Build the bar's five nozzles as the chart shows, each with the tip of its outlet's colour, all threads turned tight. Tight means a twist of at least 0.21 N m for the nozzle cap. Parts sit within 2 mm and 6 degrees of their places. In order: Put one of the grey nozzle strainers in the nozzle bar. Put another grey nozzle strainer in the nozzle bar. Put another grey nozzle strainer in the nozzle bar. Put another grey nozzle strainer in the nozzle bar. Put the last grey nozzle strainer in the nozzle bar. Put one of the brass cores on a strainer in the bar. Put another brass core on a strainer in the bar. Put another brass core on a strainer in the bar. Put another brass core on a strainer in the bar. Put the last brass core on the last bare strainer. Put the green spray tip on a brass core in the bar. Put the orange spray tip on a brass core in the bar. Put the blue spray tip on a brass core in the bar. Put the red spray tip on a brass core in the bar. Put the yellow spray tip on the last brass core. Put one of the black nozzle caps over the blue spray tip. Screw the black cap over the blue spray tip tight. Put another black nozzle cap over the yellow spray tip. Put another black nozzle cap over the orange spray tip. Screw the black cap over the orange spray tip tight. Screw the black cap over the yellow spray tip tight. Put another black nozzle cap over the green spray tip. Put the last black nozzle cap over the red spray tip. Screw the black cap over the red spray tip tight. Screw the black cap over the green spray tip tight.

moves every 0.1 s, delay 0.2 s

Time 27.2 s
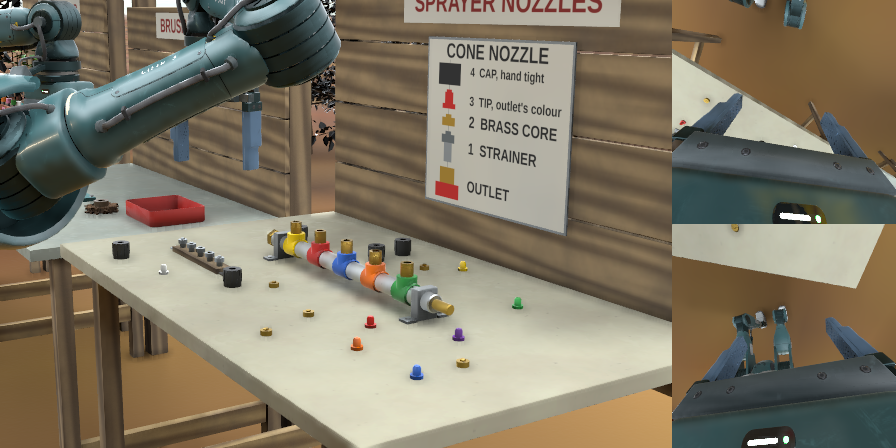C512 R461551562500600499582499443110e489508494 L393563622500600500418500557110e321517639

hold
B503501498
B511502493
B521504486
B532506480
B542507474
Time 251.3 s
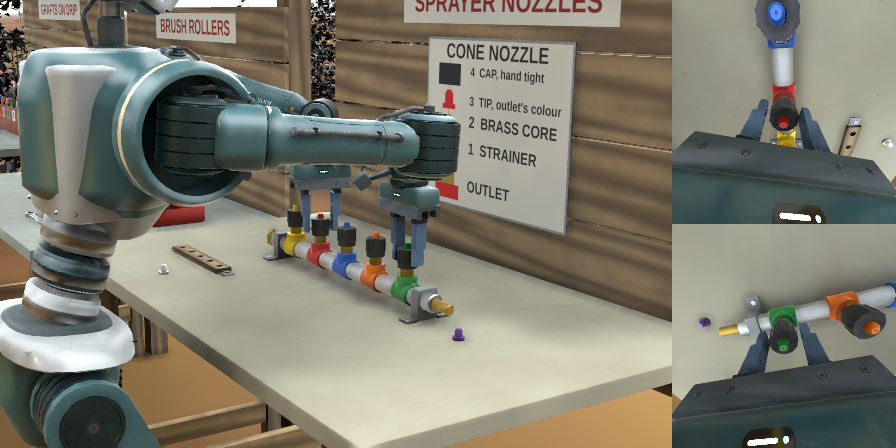C512 R528606651500600500438500578043e530546576 L489606712500600500407500462043e418532721

R500500500500454500500 L500500500500454500500
R500500500500471500500 L500500500500471500500
R500500500500489500500 L500500500500489500500
hold
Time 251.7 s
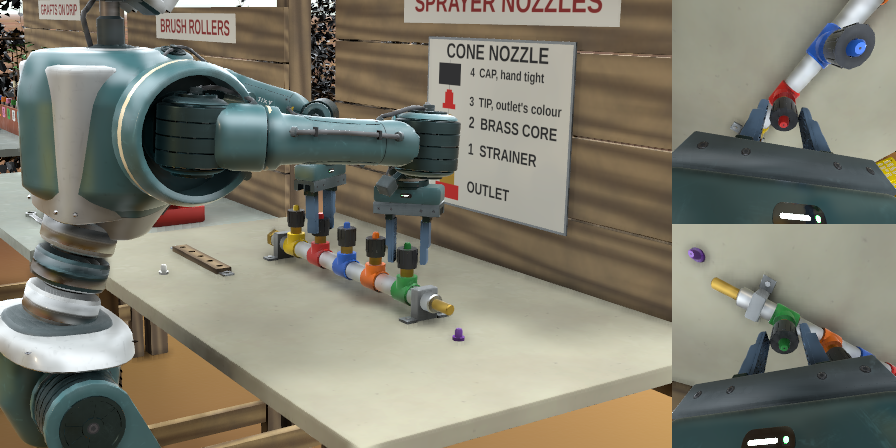C512 R528606651500600500402500521043e530546576 L489606712500600500453500412043e418531721

hold
R500500500500501500460 L500500500500501500460
R500500500500500500460 L500500500500500500460
R500500500500500500460 L500500500500500500460
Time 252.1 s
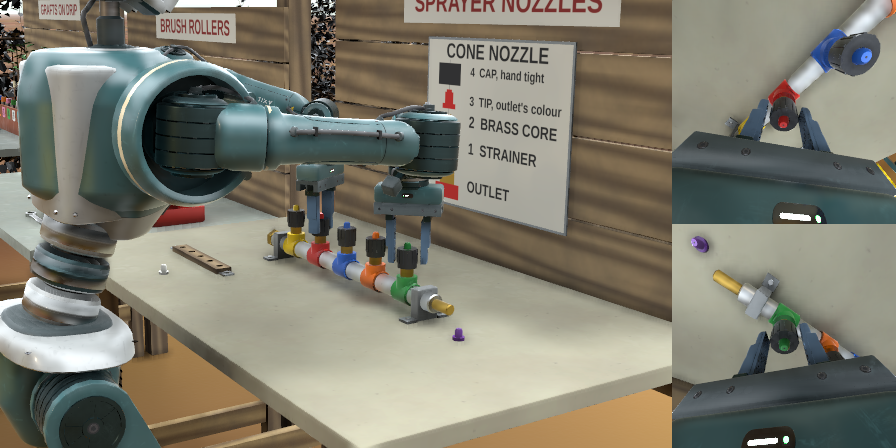C512 R528606651500600500401500517043e530546576 L489606712500600500456500410043e418531721

R500500500500500500466
hold
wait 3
R501500500500504500500 L500500500500504500500
R501500500500522500500 L500500500500522500500e499498500
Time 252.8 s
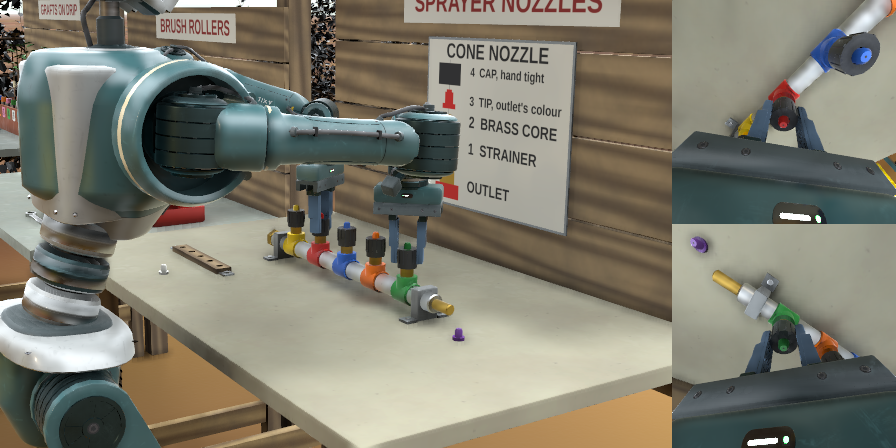C512 R528606651500600500401500517032e529546576 L489606712500600500456500410032e418531721

R501500500500542500500 L500500500500542500500
R500500500500552500500 L500500500500551500500
R500500500500554500500 L500500500500553500500
R500500500500553500500 L500500500500553500500
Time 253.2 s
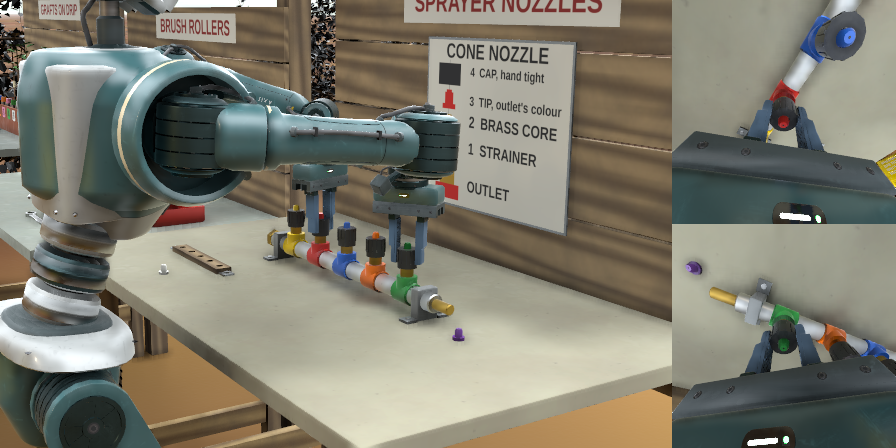C512 R528606651500600500411500546032e529546576 L489606711500600500430500429032e418531721

R500500500500553500500 L500500500500553500500e500500500
R500500500500552500500 L501500500500552500500
R500500501500549500500 L501500501500548500500
R500500501500540500500 L501500501500540500500
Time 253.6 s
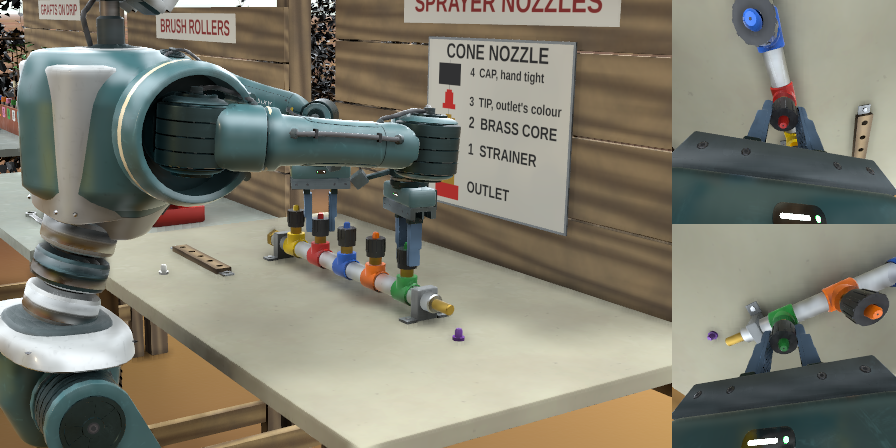C512 R528606651500600500472500596032e529547576 L489606711500600500400500500032e418533722

R500500501501532500500 L501500500500532500500
R499500501501529500500e500499501 L501500500500529499500
R499500501501529500500 L500500499500528499500
R499500502501529501500 L501500500500527499500
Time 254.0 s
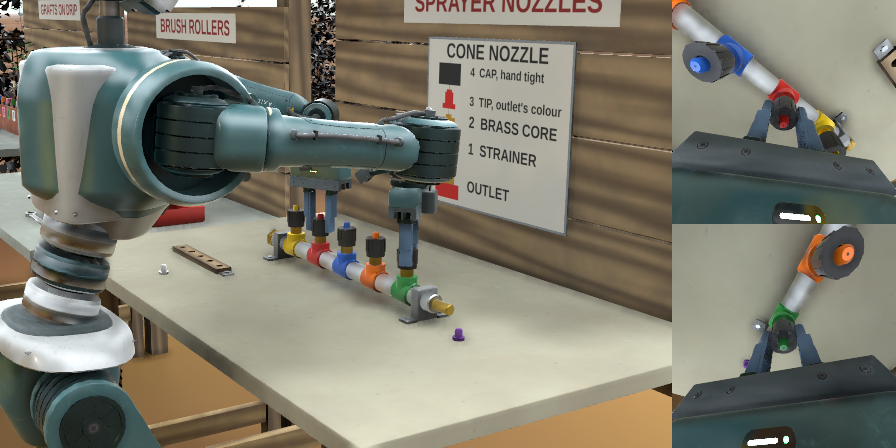C512 R528606651500600499530500595032e529548576 L489606712499600500417500556032e418534722

R500500501501528500500 L501500500500527499500
R501500501501518500500 L501500500500519500500
L500500499
hold
